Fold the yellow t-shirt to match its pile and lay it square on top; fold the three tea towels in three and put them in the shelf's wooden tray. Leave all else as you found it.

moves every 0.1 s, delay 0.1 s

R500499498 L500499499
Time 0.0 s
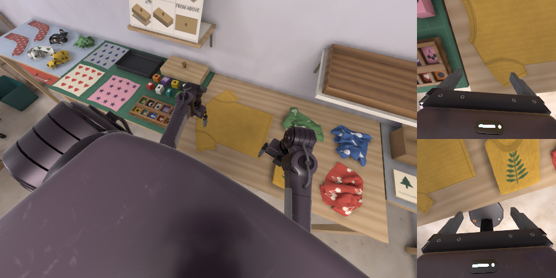C562 R567655307500600500580500440110e551618219 L483680377500600500580500441110e461617289 E537562

L500499498
L500499497 B501500501
L501499496 B503500502
L502499496500501500500 B504501503
R501500500 L502499495 B505501503
L502499494 B506501504
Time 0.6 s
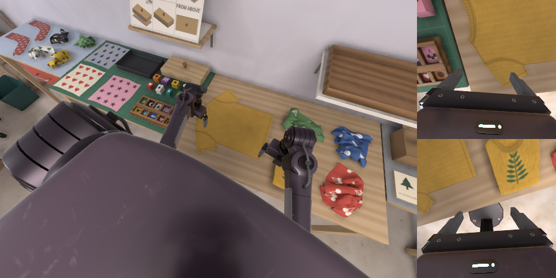C562 R567655307500600500580500441110e551618219 L484680376500600500580500440110e462617289 E537562

L502499492500501500500 B507501505
L502499491 B508501506
L502499490500501500500 B510501507
L503499490500502500500 B511501508
L503499490 B511502508
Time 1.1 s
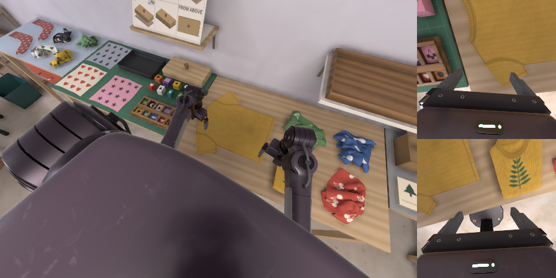C562 R567655307500600500580500441110e551618219 L485680373500600500579500439110e461618285 E537562

L503500489500502500500 B512502508
L503499488 B513502509
L503499487500502500500 B514502510
L503499486500502500500 B514502510
L503499486500502500500 B515502511
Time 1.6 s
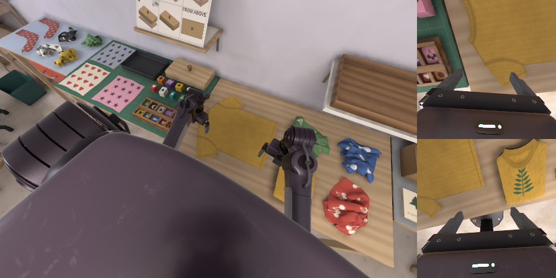C562 R567655307500600500580500441110e551618219 L486680367500600500577500436110e460619280 E537562

L503499486500502500500 B515502511
L503499485500502500500 B516502511
L503499485500503500500 B516503511
L503499485 B516503512
L503500485500502500500 B516503512
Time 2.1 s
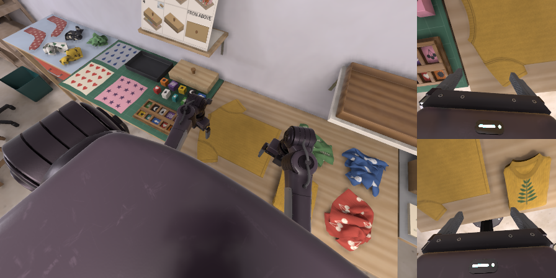C562 R567655307500600500580500441110e551618219 L488680360500600500574500433110e459619274 E537562

L503499485501503500500 B517502512
L503499484 B517502512
L503499484500502500500 B516502511
L503499485500503500500 B516502511
L501500485 B516502511
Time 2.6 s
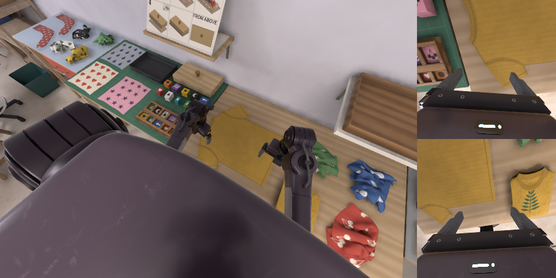C562 R567655307500600500580500441110e551618219 L489680352500600500571500430110e456619267 E537562

L501499486500502500500 B515503511
L502499486499502500500 B515503511
L501499487500502500500 B514502510
L501500487500502500500 B514502510
L501499488500502500500 B513502509
